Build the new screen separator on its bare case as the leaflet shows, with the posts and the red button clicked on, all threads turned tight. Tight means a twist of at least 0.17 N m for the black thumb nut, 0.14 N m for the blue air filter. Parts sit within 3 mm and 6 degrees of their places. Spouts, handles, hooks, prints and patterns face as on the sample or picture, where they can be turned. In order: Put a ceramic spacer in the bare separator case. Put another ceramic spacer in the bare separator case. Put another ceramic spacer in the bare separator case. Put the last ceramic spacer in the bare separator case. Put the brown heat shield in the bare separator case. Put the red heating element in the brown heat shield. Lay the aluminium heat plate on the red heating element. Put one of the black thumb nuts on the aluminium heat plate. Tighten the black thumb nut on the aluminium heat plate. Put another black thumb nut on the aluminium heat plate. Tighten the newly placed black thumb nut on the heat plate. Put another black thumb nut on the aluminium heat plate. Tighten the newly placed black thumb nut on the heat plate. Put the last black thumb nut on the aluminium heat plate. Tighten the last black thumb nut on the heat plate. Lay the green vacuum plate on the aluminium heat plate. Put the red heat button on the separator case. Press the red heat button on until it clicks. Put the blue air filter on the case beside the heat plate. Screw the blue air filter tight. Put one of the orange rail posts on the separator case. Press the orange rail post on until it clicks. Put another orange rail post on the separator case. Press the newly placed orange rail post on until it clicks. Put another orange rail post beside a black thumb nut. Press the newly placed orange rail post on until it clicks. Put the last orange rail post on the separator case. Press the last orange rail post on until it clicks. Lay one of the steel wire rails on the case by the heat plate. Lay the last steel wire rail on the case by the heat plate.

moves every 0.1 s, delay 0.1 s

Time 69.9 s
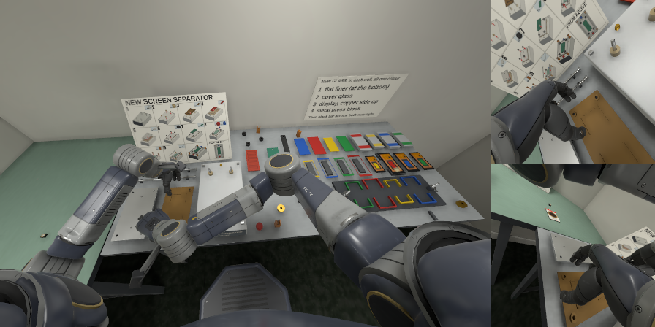C551 R427644287480597512415477547064t515507624i524586625m506586625r490540566l479539559e527592310 L431641330494597476502476403064t515493624i524414626m507414625r490460566l479461560e394610254 E494552

L503507501
L501503499
L501500499500500500500
L501499499
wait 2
R501502499 L501502499
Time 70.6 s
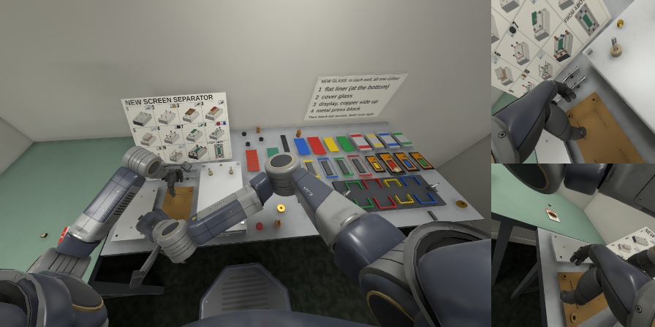C551 R427644287479597512415476547064t515507624i524586625m506586625r490540566l479539559e527592310 L432644331494597475506475403064t515493624i524414626m507414625r490460566l479461560e396611255 E494552

R501506499 L501506499
R501511499 L501510499
R501514499 L501513499e501503495
R501513500 L500513498e501503495
R501510500 L500510498e502503496
